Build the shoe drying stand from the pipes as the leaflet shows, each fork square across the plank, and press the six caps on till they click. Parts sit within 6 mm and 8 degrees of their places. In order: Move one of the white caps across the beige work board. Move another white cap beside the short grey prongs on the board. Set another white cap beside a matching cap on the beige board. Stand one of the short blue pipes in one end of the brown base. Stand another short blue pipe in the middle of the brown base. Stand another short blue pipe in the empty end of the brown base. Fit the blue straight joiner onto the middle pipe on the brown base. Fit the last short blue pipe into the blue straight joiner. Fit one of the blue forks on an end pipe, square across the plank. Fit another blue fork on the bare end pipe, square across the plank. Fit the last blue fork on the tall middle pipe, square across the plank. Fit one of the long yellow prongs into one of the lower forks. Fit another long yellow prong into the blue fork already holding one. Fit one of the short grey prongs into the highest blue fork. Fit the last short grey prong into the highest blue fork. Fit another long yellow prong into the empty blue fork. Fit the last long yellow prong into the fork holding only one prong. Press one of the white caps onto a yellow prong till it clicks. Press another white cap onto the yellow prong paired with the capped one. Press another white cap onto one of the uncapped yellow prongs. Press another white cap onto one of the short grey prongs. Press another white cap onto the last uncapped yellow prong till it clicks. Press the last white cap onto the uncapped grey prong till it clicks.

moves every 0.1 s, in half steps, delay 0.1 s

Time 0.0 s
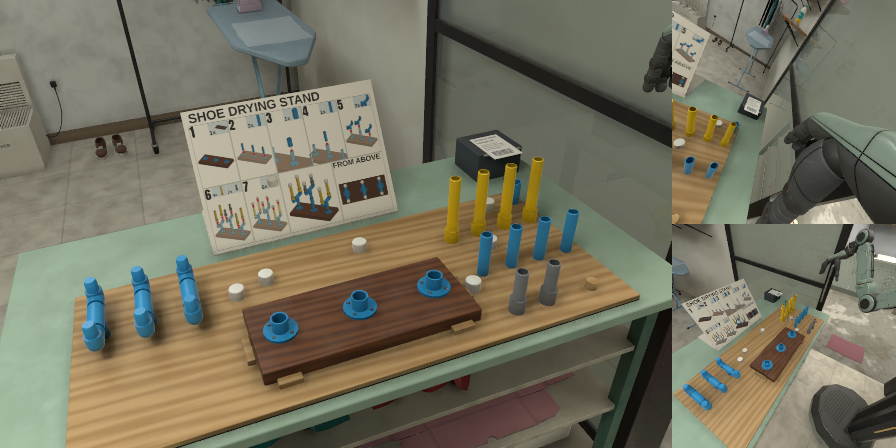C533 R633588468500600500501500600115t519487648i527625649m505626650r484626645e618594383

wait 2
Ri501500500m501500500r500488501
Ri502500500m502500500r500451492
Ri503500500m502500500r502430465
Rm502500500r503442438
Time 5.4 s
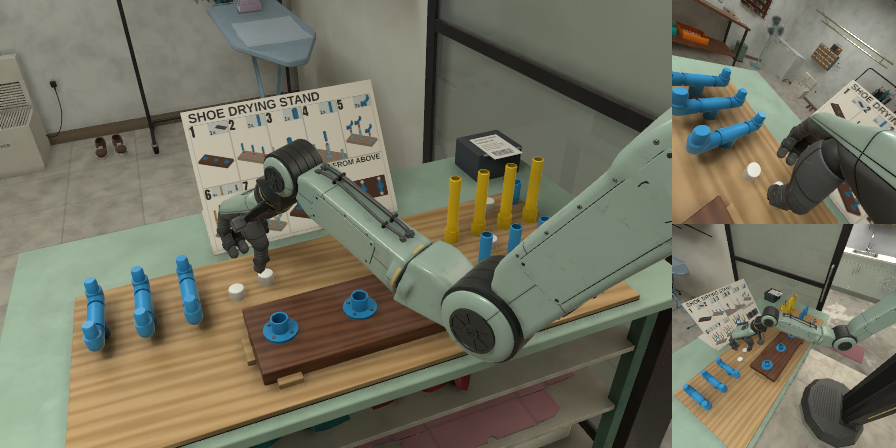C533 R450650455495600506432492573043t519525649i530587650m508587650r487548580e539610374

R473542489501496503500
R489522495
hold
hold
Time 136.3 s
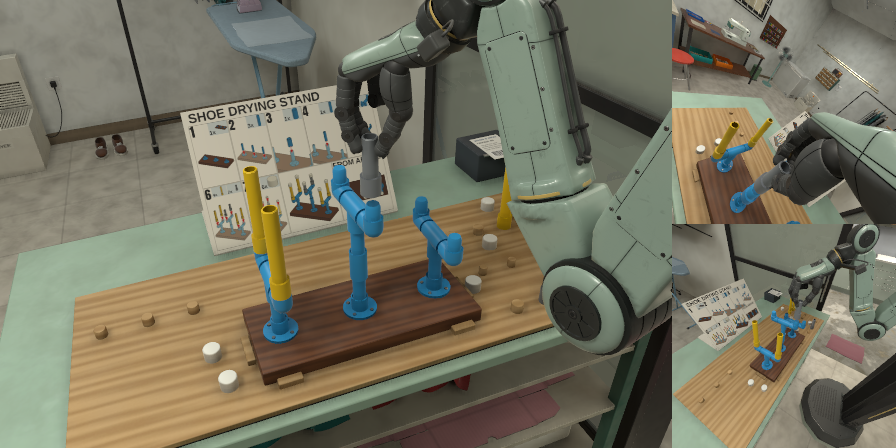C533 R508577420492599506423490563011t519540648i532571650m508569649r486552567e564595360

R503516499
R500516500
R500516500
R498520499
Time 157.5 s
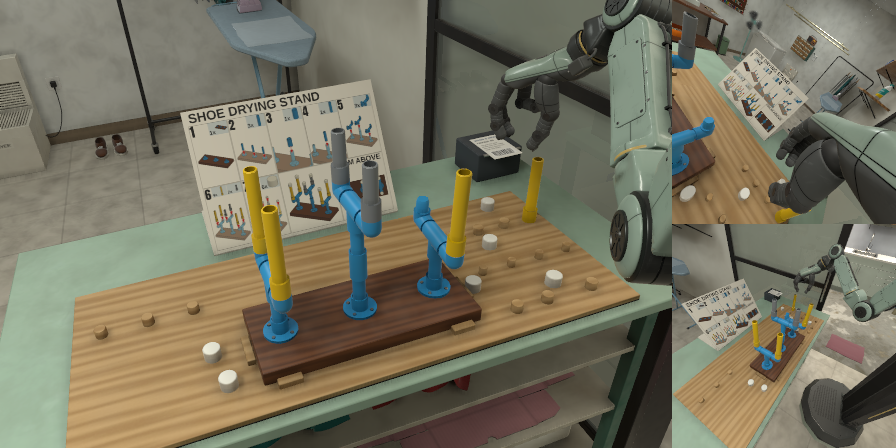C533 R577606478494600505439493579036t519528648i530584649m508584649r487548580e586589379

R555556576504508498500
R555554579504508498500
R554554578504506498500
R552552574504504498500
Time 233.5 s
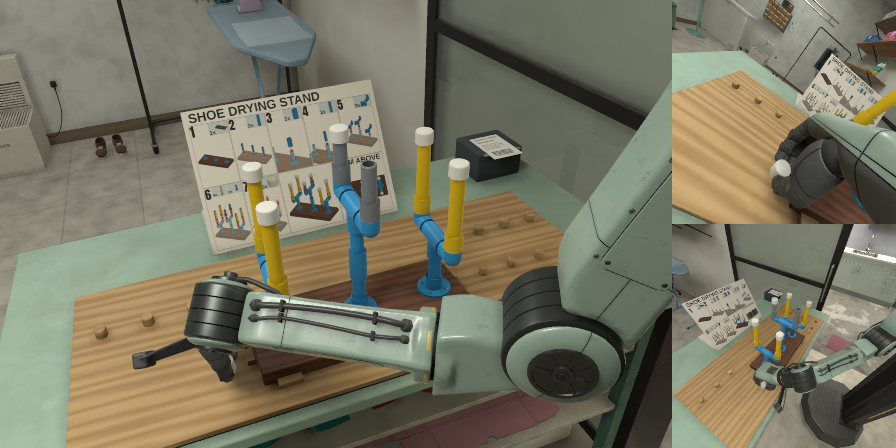C533 R450650401497600509476491597018t519539647i531578649m507576649r486549573e546593346

R494388505499496497500t503519494i498489497m500492497r500501497
R492388509501496496500t502517495i498490497m500493497r500501497
R489388512501494496500t502515495
R493390514501490496500t502514496i499491498m500494498r500501498
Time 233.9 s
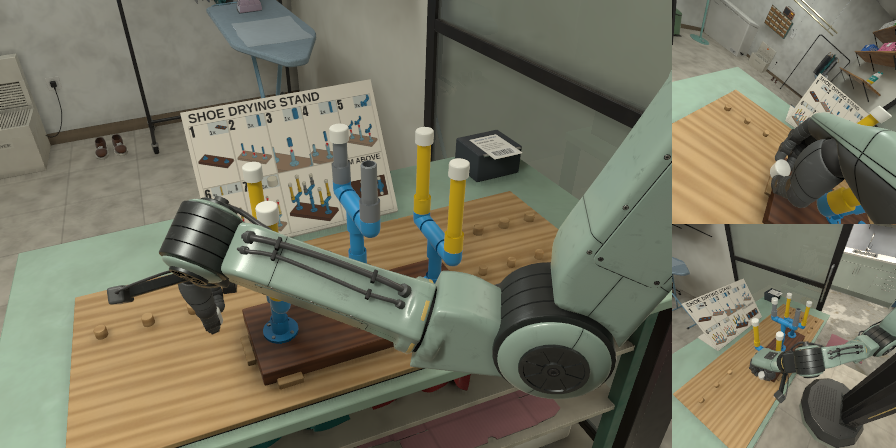C533 R448625402499600509473491596019t520539648i531578650m508576649r486550569e542591348

R498390518501488496500t502514496i499492498m500495498r500502499
R509390523501486496500r500501499
R522392525501482496500t501513496
R543402526501482498500
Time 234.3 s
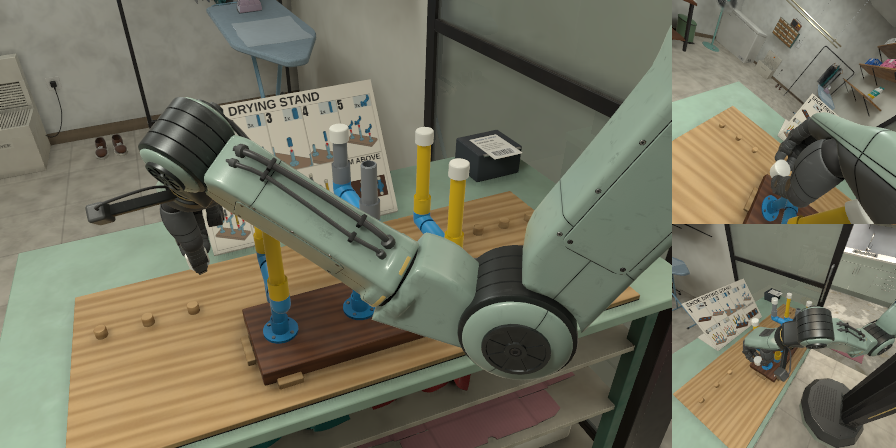C533 R449601406501600510463491592019t520539648i531578650m508576649r486552568e536588352

R561412524502482501500t501512497i499493498
R576424523501480503500
R589434522499480504500
R597444520501480506500
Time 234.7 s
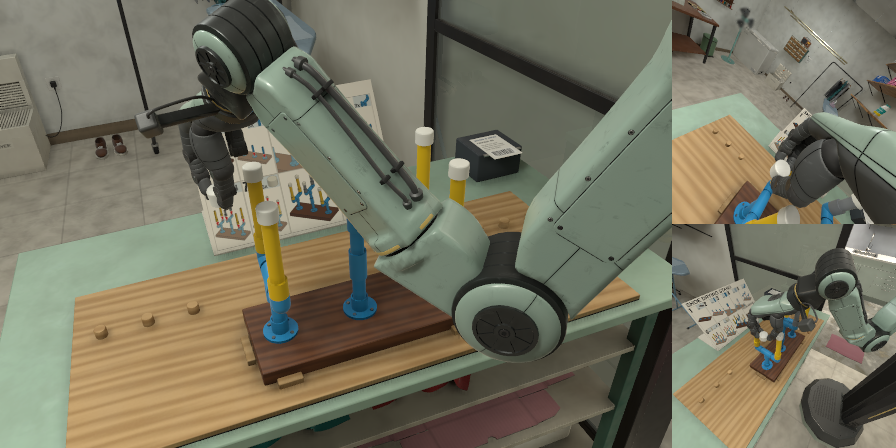C533 R463583411497599510450490586019t520538648i531578650m508576649r486552567e541590356

R600452520501480506500
R603464519499480504500
R604474517498480503500m500496499
R600486517497478501500
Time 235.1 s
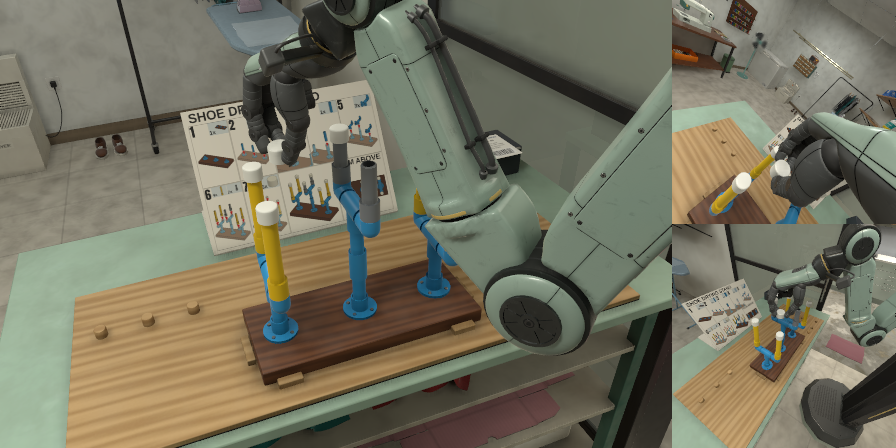C533 R485573415491599510437486577019t520538648i531578650m508576649r486552567e551592361

R594498515498478499500
R580508513499480497500
R562520508501482496500
R538518504501488496500
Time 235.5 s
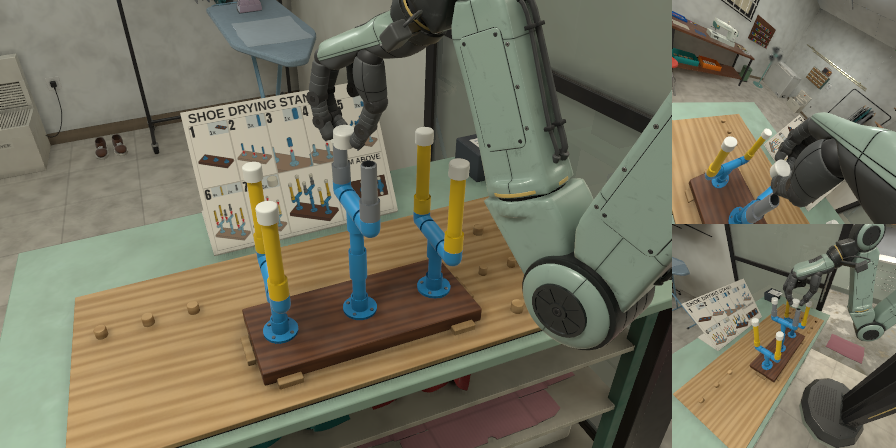C533 R504573419489599509426486565019t520538648i531578650m508576649r486552567e562594361

R515510503
R502502501498500499500t502511497i499494498
hold
hold
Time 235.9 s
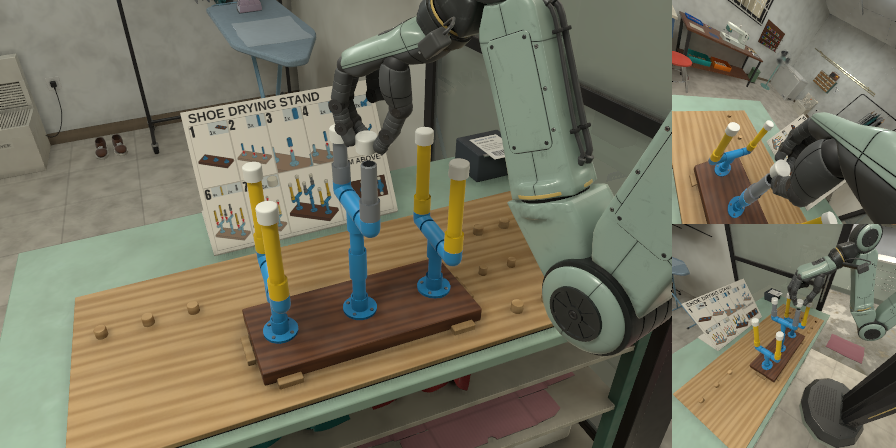C533 R507575419490599508423487563019t520538648i531578650m508576649r486552567e563595361

hold
Rt501513496i499493498m500495498
Rt501514496i499491498m500494498
hold
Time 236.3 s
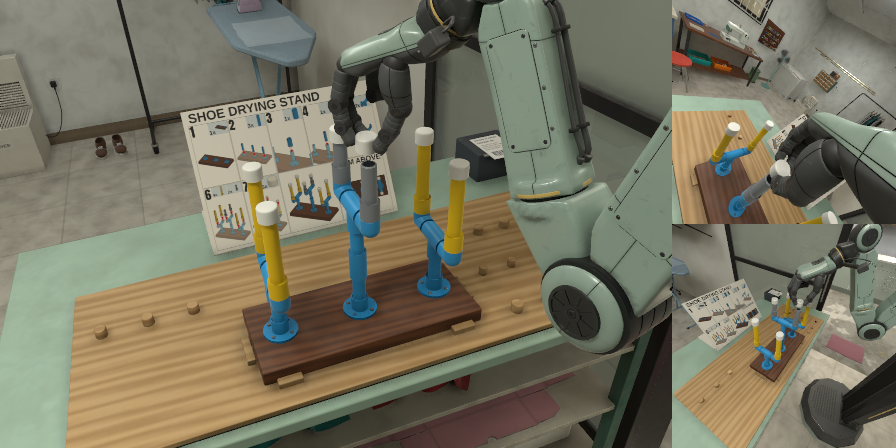C533 R507575419490599508423488563019t520538648i531578650m508576649r486552567e563595361

hold
R502508501
R504516501
R506520499t501513496i498493498m500495498
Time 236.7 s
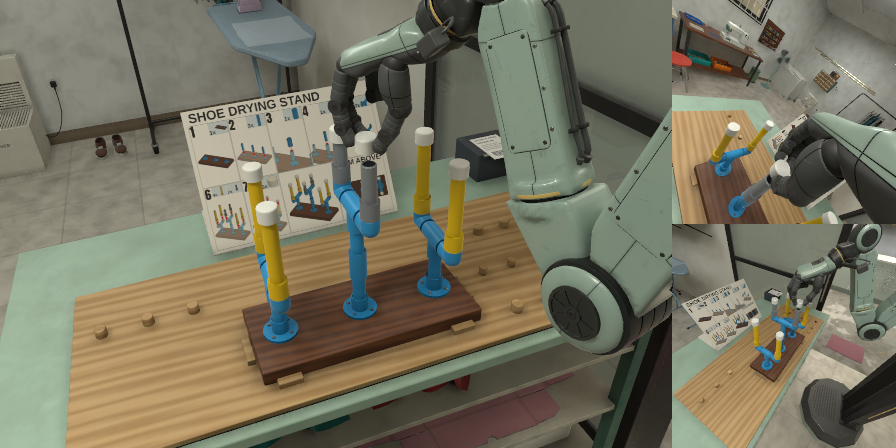C533 R507576419490599508423488563019t520538648i531578650m508576649r486552567e564595359

R504518498
R500516500t501512496
R500514500
R500514500
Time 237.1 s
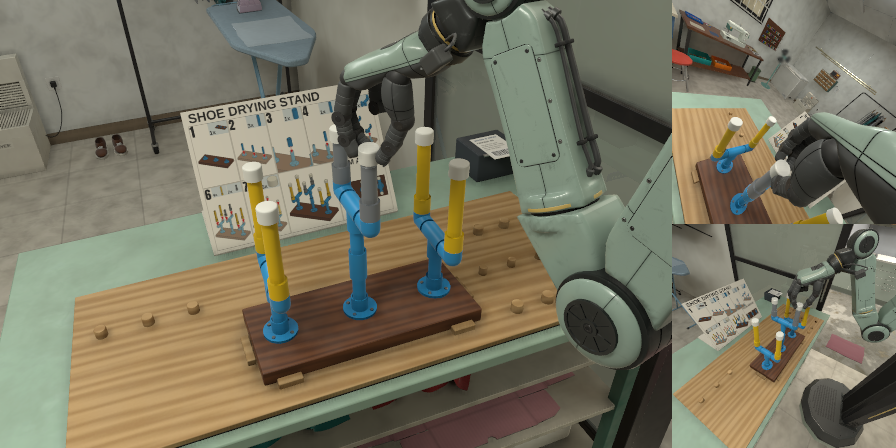C533 R508580419490599508423488563019t520538648i530578650m508576649r486552567e567596356

R500516500t501514496i499492498m500494498
Rt502515496i499491498
Rt502516496
hold
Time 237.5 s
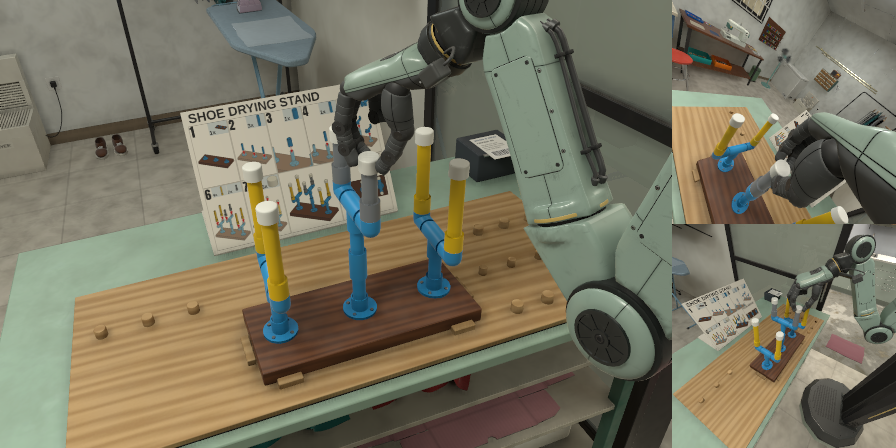C533 R508582419490599508423488563019t520538648i531578650m508576649r486552567e568596354

Rt501514496
R500502500t502517495i498490497m500492497
R500508500t503528489i498484495m499487494r500500501
R500516500t504536484i497480493m499483492
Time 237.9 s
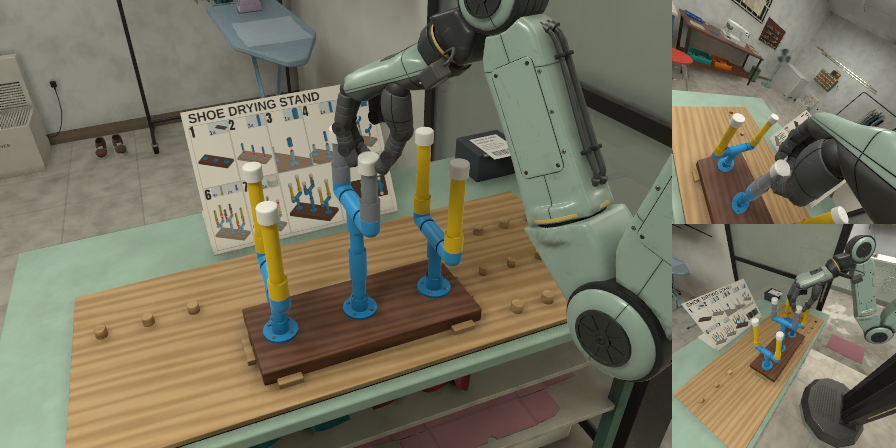C533 R508583419490599508423488563018t520539648i531578650m508575649r486552568e568597353

R500520500
R502520501t504536484i497479493m500483493
R502526501r500500499
R499530504
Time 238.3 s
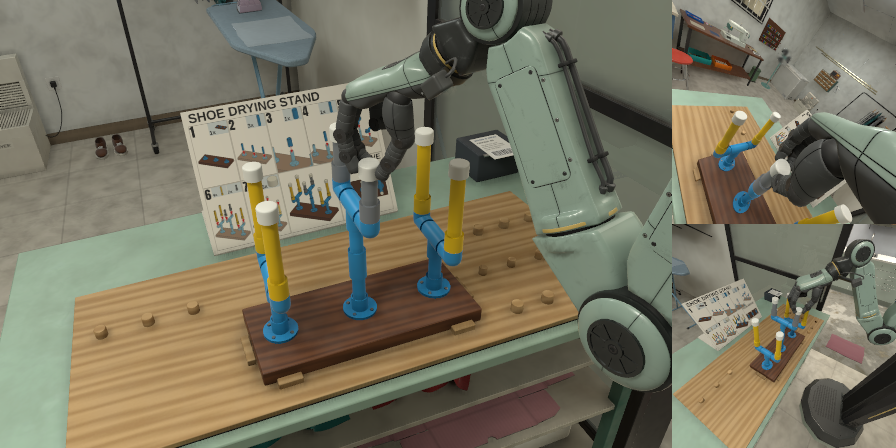C533 R508585418490599508423487563017t520540648i531578650m509574648r486552568e570597351

R498528506
R497524508
R496510509
R496494507
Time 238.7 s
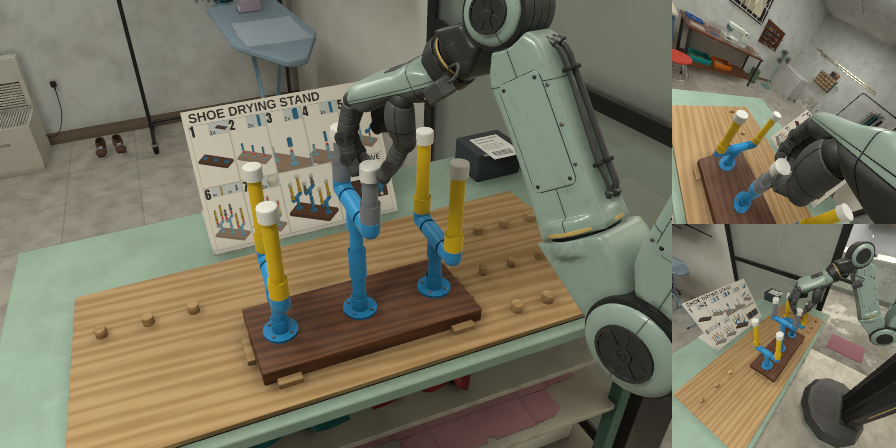C533 R508585418490599508423487563017t520540648i531578650m509574648r486552567e570597351

R497484505
R497476501
R499480497
R499490497500500500500
